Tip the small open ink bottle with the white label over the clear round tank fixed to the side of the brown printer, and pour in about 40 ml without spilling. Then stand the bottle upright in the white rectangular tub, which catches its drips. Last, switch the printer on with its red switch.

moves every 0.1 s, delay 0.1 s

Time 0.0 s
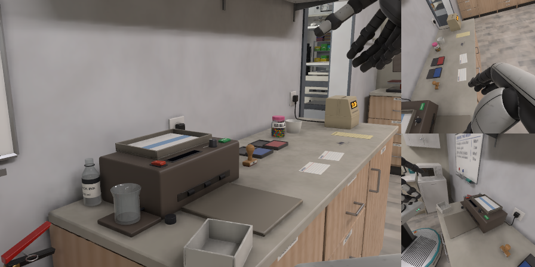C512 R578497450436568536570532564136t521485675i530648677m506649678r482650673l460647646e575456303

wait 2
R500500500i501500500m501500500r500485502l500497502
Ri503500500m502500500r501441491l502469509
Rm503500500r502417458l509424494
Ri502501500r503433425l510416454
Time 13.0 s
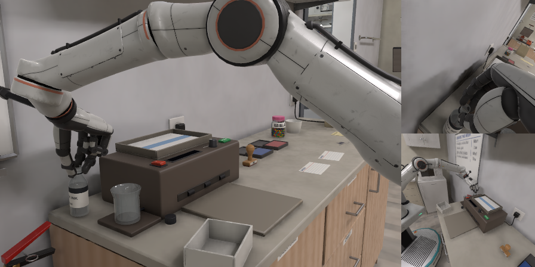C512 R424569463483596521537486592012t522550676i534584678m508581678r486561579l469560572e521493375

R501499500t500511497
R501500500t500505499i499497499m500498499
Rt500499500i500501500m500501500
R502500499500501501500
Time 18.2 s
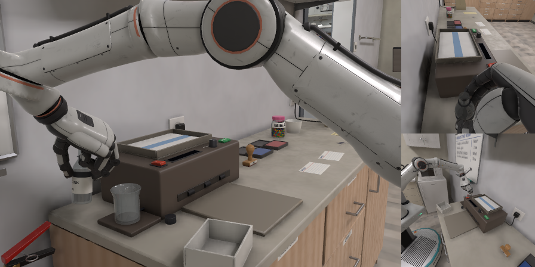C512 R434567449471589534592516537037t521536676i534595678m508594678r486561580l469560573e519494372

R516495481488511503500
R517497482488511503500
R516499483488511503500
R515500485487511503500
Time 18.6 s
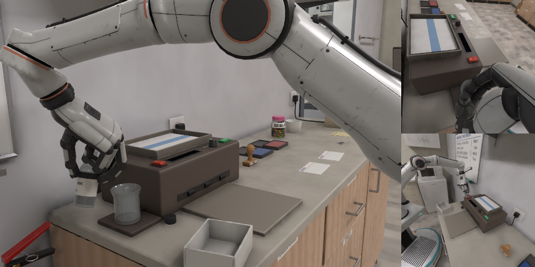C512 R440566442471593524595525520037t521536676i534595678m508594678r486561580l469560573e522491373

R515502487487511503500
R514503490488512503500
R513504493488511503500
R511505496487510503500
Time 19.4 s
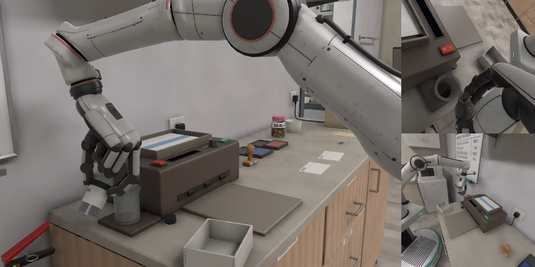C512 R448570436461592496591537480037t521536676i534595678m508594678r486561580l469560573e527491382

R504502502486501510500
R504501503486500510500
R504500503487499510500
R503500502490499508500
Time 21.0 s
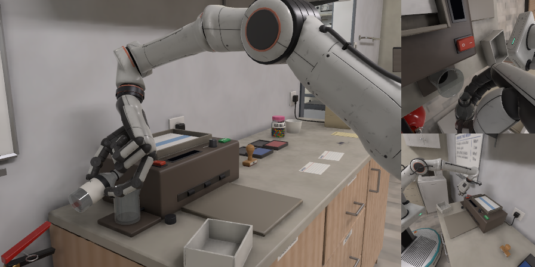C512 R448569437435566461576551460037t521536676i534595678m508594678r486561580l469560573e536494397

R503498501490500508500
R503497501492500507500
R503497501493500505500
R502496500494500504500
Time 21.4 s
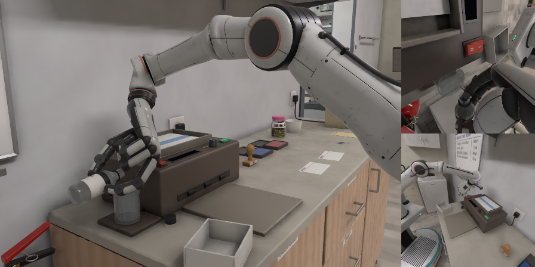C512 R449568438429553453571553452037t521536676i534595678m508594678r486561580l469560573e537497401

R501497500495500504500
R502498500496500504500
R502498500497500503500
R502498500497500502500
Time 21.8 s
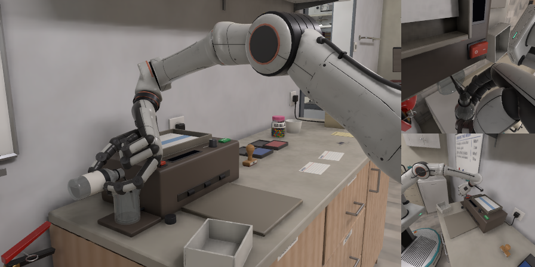C512 R449567438427546450568553449037t521536676i534595678m508594678r486561580l469560573e538499403

R502498499498500502500
R501498499499500501500
R501498499
hold
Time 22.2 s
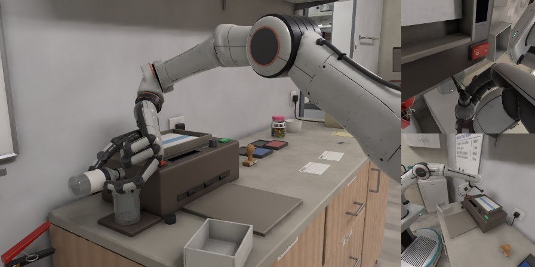C512 R449566438426545450567553449037t521536676i534595678m508594678r486561580l469560573e538500404

hold
hold
hold
hold
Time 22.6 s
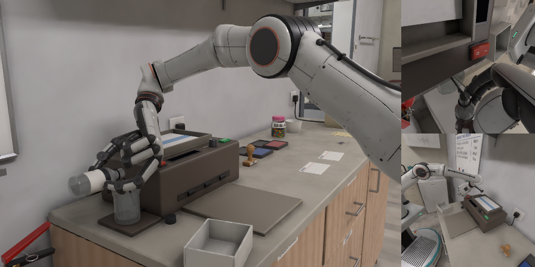C512 R449567438426545450567553449037t521536676i534595678m508594678r486561580l469560573e538500404

hold
hold
hold
hold
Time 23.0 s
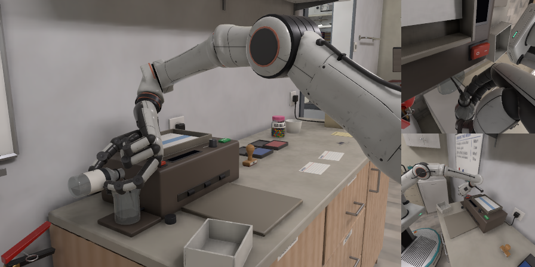C512 R449567438426545450567553449037t521536676i534595678m508594678r486561580l469560573e538500404

hold
hold
hold
hold
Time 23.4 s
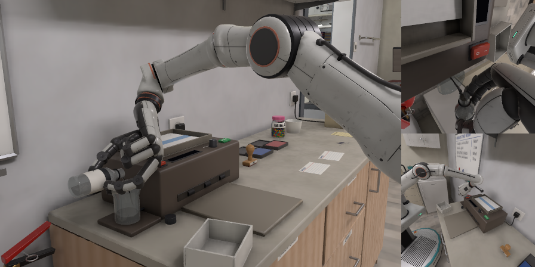C512 R449567438426545450567553449037t521536676i534595678m508594678r486561580l469560573e538500404

hold
hold
hold
R501498499499500501500
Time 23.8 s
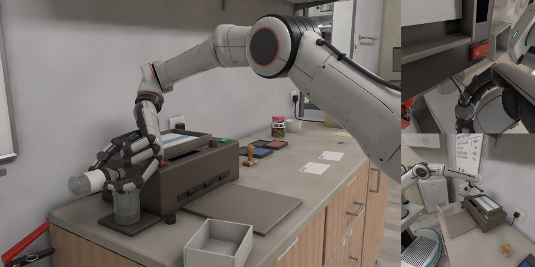C512 R449566438426545449567553448037t521536676i534595678m508594678r486561580l469560573e538500404

R502498500498500501500
R502498500498500502500
R501498499498500502500
hold
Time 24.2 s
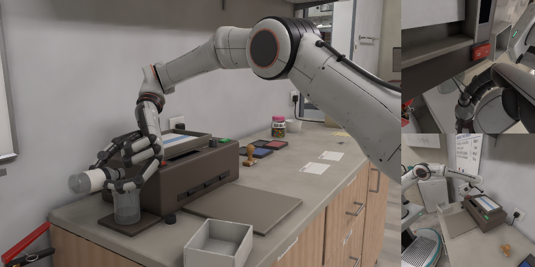C512 R449566438425542448566553447037t521536676i534595678m508594678r486561580l469560573e538500405

hold
R502499500
hold
hold
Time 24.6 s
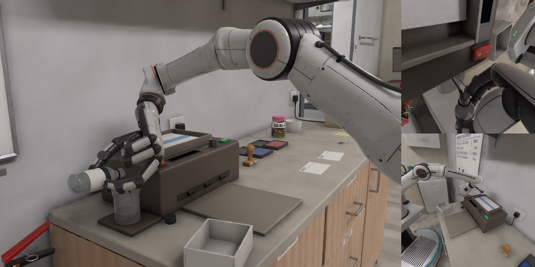C512 R449566438425542448566553447037t521536676i534595678m508594678r486561580l469560573e538501405

hold
hold
R500499498503500498500
R500500497507500495500
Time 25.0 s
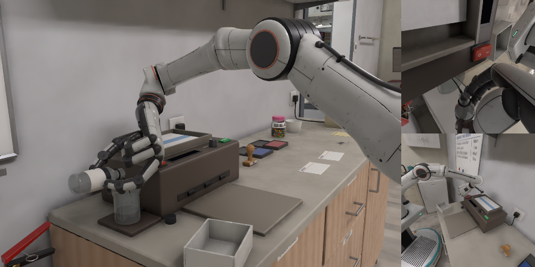C512 R449566438426545449567553449037t521536676i534595678m508594678r486561580l469560573e538500405

R499501496510500493500
R499502496513500491500
R499502496514500490500
R499500496514500490500
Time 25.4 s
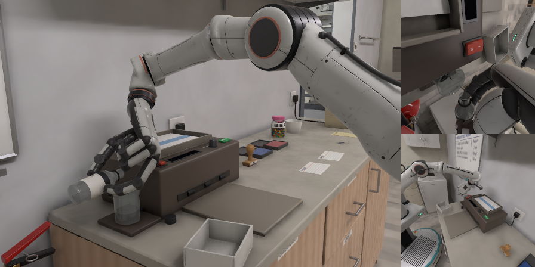C512 R448569437432561458574552457037t521536676i534595678m508594678r486561580l469560573e537495398

R499500496514500489500
R498498496514500489500
R498497495514500489500
R499496496514500490500
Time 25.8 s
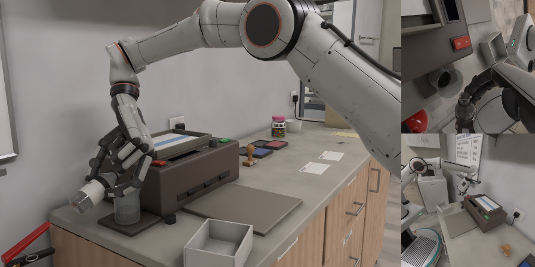C512 R448570437444578473582548468037t521536676i534595678m508594678r486561580l469560573e533491391

R499496496514500490500
R498496496514500490500
R498496496514500490500
R500496495514500490500
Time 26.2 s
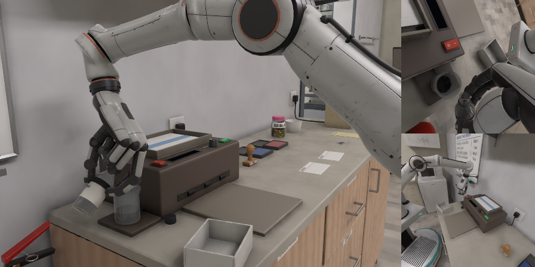C512 R448569436457590491589541477037t521536676i534595678m508594678r486561580l469560573e530490385

R503494493514499490500
R508492491514498490500
R518490487514497491500
R529489482514497491500
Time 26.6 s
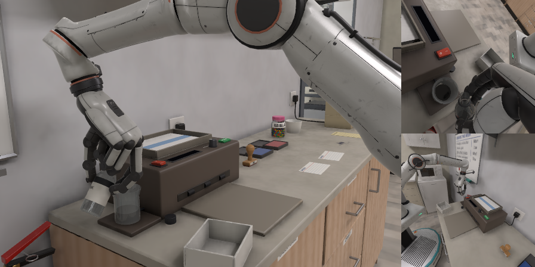C512 R452567434470595510594531488037t521536676i534595678m508594678r486561580l469560573e529485376

R538488478513497492500
R544490477512497492500
R546492477510498492500
R548494477509498492500
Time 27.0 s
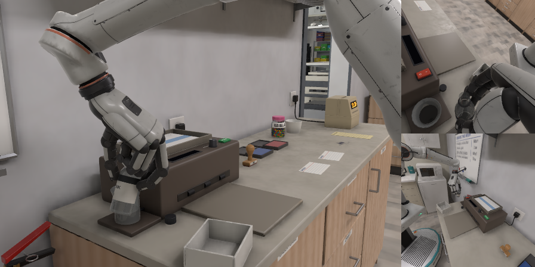C512 R470563425479594527597523498037t521536676i534595678m508594678r486561580l469560573e543471364

R547496478509498493500
R547497479509498492500
R548498479509498492500
R548500479509498492500
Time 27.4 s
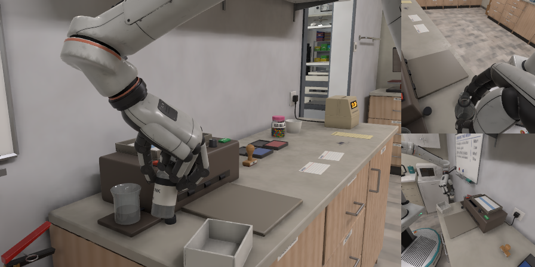C512 R490561417485590540599514505037t521536676i534595678m508594678r486561580l469560573e558463355

R548503479510498492500
R544506480510499492500
R536508484508500493500
R524508490505500495500
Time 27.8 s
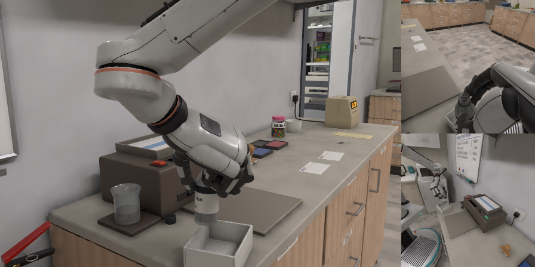C512 R510563409492584554599503510037t521536676i534595678m508594678r486561580l469560573e569460349

R513505496
R506502498
hold
hold
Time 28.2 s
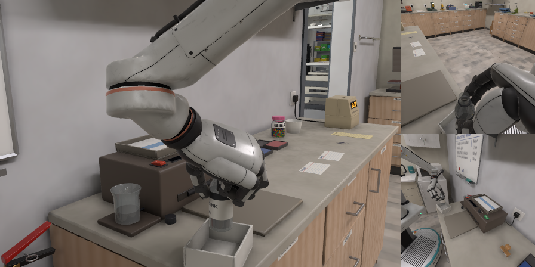C512 R512564408494584555600501510037t521536676i534595678m508594678r486561580l469560573e570460349

hold
hold
R501500501
hold
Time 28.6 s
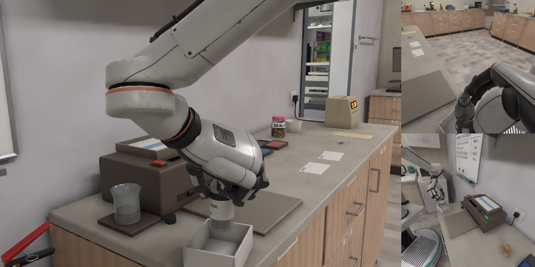C512 R512564409494584554600501510037t521536676i534595678m508594678r486561580l469560573e570460349

R501500500
hold
hold
hold
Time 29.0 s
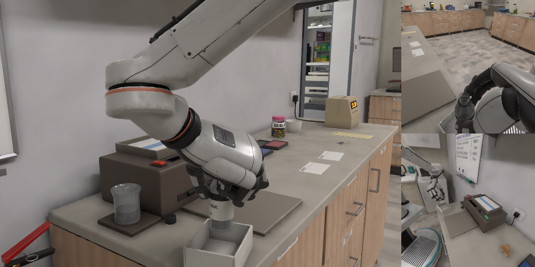C512 R512565409494584554600501509037t521536676i534595678m508594678r486561580l469560573e570460349

R501504500
R500510500
R499515500501500500500
R499518500
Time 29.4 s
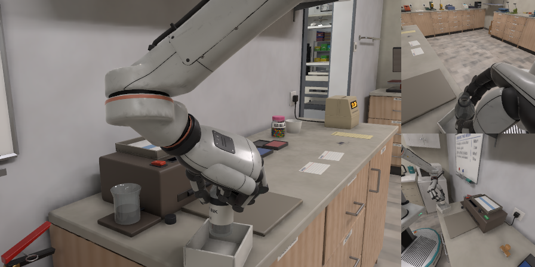C512 R512569409495583555600500509037t521536676i534595678m508594678r486561580l469560573e567461349

R500517500
R501515499500500500500
R501512499
R501511500
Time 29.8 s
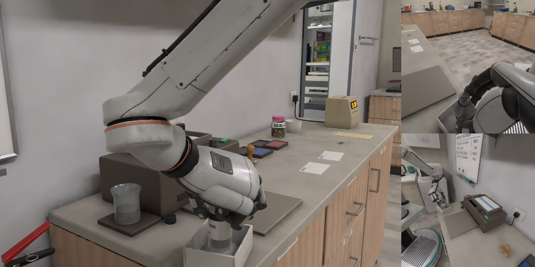C512 R511576408495583556600500509037t521536676i534595678m508594678r486561580l469560573e562462350

R501510500
R501509500
R500507500500499500500
R501504500
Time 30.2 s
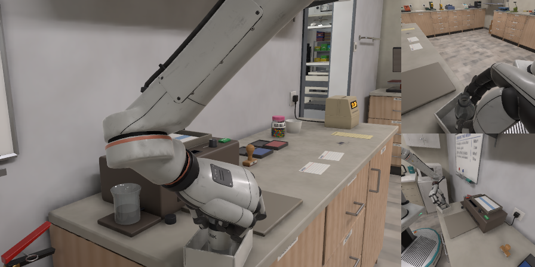C512 R511580409495583556600500510037t521536676i534595678m508594678r486561580l469560573e559463351

hold
R501501500
hold
hold
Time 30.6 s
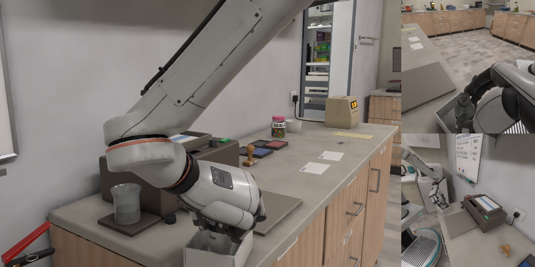C512 R511580408495583556600500510037t522536676i534595678m508594678r486561580l469560573e559463351

Rt501511498i499495499m500495499
R501500501t499500500i500499500m500499500
Rt500499500i500501500m500501500
Rt500499500i500502500m500502500
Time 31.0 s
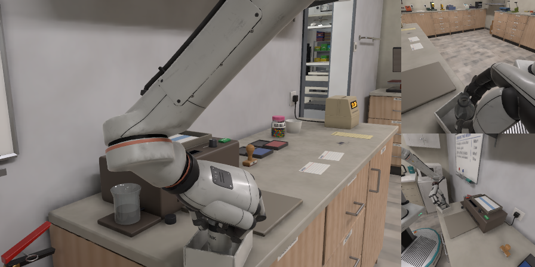C512 R511580408495583556600500510041t522533677i534596678m509595678r486561580l469560573e559463351

R501500500t500499500i500502500m500502500
Rt500498500i500503500m500503500
Rt500492500i500508500m500510500r500499502l501497503
Rt500488500i500513500m500514500r500497509l500498504
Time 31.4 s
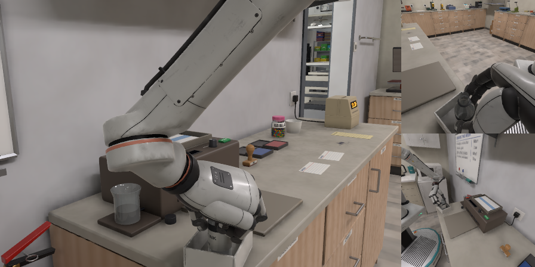C512 R511581408495583556600500510053t522528677i534603678m509603678r486560581l469558574e559463351

Rt500491500r500499507l501497508
Ri499506500r500499504l500499505
Rr500500503
Rl501500502
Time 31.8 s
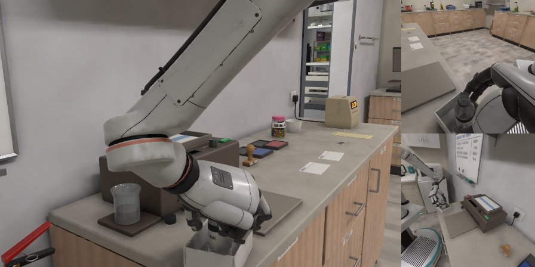C512 R511581408495583556600500510068t521522677i534611678m509611678r486558588l469556580e559463351

Rr500500503l501500502
Rr500500503l501500502
R501493500r500500503l500500502
R500482499r500499502
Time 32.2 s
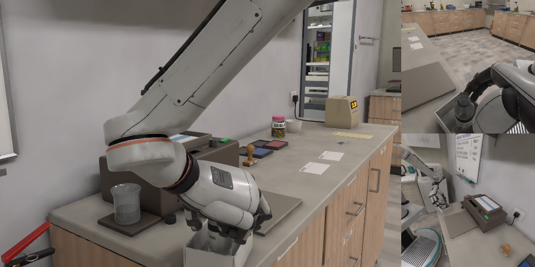C512 R511579408495583556600500510068t521521677i533611678m509611678r486558592l470556583e559463351

R499469500r500499502l500499502
R497457502l501499501
R494451506
R490450513
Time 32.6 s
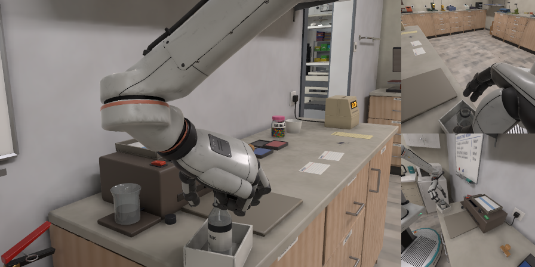C512 R509562409494583555599501510068t521521677i533611678m509611678r486557594l470555585e569460349

R486456521501499500500
R481462529501497500500
R479472535502494500500
R477480540502491500500
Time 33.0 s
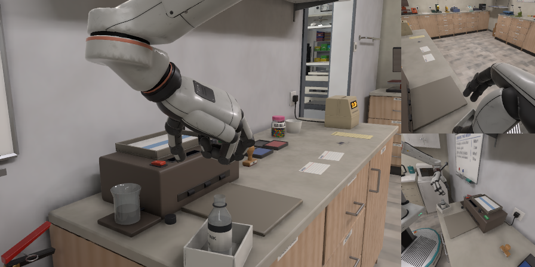C512 R501546421491584554599501515068t521521677i533611678m509611678r486557594l470555584e569460350

R475489543502489500500
R474497546502489500500
R475505546502488500500
R475511545502487501500
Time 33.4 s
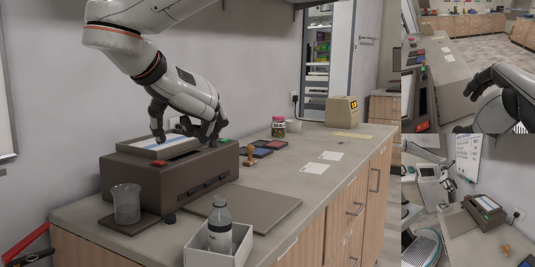C512 R489544440483583553595500531068t521521677i533611678m509611678r486557594l470555584e561462355

R477518541502487501500
R480525538502486501500
R484527531501487501500
R489524522501489501500
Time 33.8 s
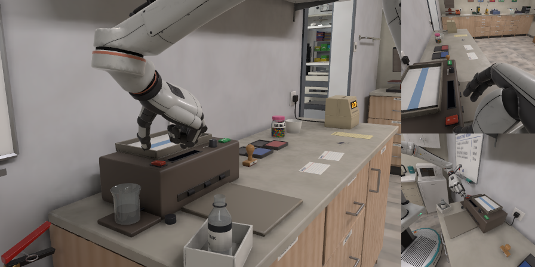C512 R479555458472583549587500550068t521521677i533611678m509611678r486557594l470555584e555465361

R494516512501493501500
R499506503501497501500
hold
hold
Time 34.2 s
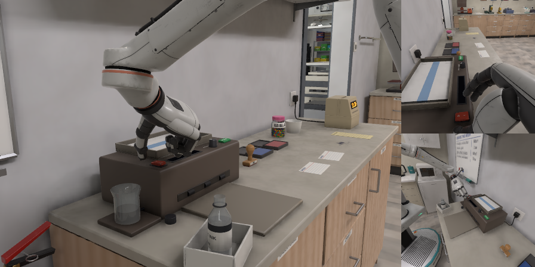C512 R478558460470582548584500554068t521521677i533611678m509611678r486557594l470555584e554466362

R501500500
Rt506503501i501505500m500501500
Rt542525497i502527498m500518503r499499507l500500502
Rt570556480i503557487m500555499r497513549l499500520
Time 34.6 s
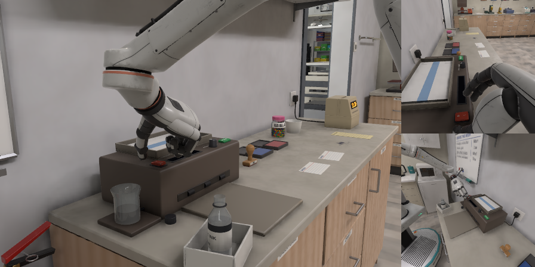C512 R478558460469582548584500554070t551536677i535631677m509624681r486556600l470555587e554466362

Rt565583455i503574468m499583482r491573576l489531557
Rt523591439i502555468m498577468r490636540l474591551
Rt483572449i501528478m498546471r493621496l474609514
Rt479536473i501512488m498519483r499562474l484575482
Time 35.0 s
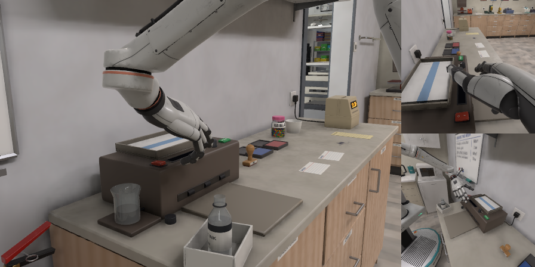C512 R478558460470582548584500554048t595635613i538697644m507712652r476682658l445641645e554466362

Rt488509496i498501500m499504495l497524485
Rt500488510i490470525m499470521r501491507
Rt493469518i485423542m499403529r503435524l502475513
Rt477451515i490387530m501361483r507377494l515417511
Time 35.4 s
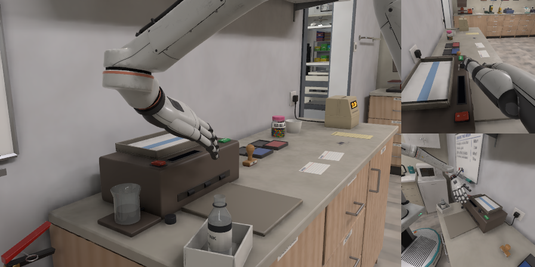C512 R478558460469582548584500554000t577623623i524645678m505641678r478648670l445647640e554466362

Rt459441501i497409509m503392439r509384440l524396468
Rt459449490i501452497m501452435r507438431l518427442
Rt475471491l512478451
Ri500496499m501498491r500498490
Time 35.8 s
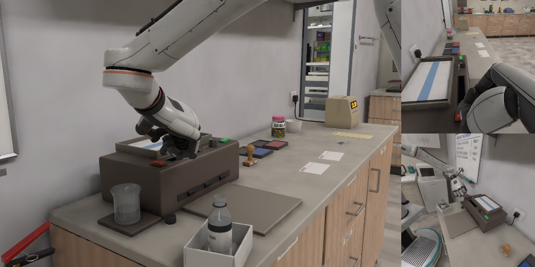C512 R478558460469582548584500554000t534567617i524575679m508562608r486557602l467555590e554466362

Rt495496498m501499498r500500492l502500494
R501501499t497497498i500494498m501500499
R501503498i501494498r500501496
R500504498
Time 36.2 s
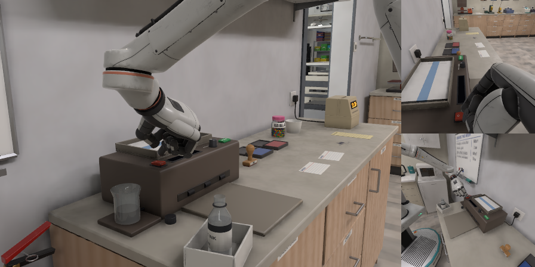C512 R478559459469582548584500554000t530563614i524568677m509562606r486557594l469555585e554466362

R500504499i500499500
R501505499
R501505499
R501504500
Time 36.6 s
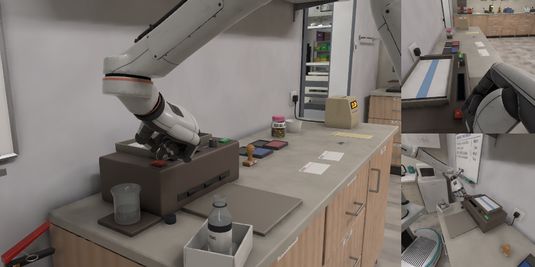C512 R477561459469582548584500554000t530563614i524568677m509562606r486557594l469555585e553467363

R501505500
R501506499
R501499500
R501499500
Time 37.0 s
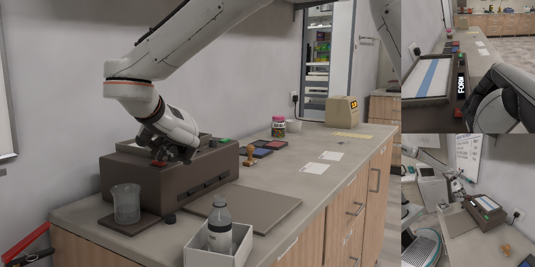C512 R477562459469582549584500554000t530563614i524567677m509562606r486557594l469555585e553467363

hold
hold
hold
hold
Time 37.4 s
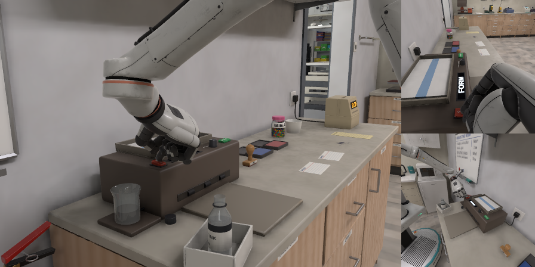C512 R477562459469582548584500554000t530563614i524568677m509562606r486557594l469555585e553467363

R501489499
R501477498i500501500
R503464495
R507457492
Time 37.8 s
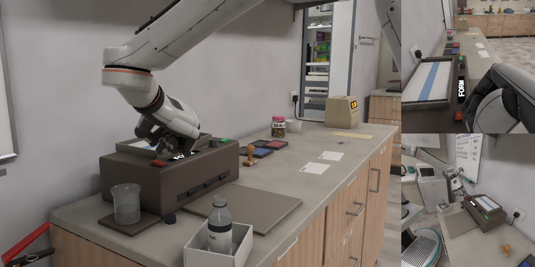C512 R478553459469582548584500554000t530563614i524568677m509562606r486557594l469555585e556465361

R510454487i500499500
R512456483i500498500
R511467482i500499500
R510478485
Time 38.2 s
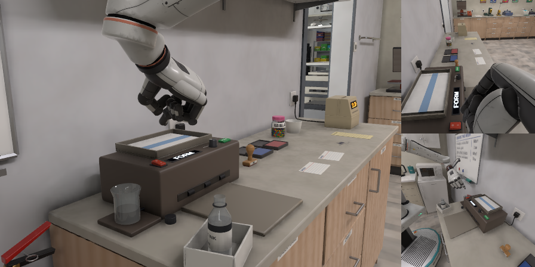C512 R482535452469582548584500554000t530563614i525567677m509562606r486557594l469555585e566461355

R506490492
R502498498500500500500
hold
hold
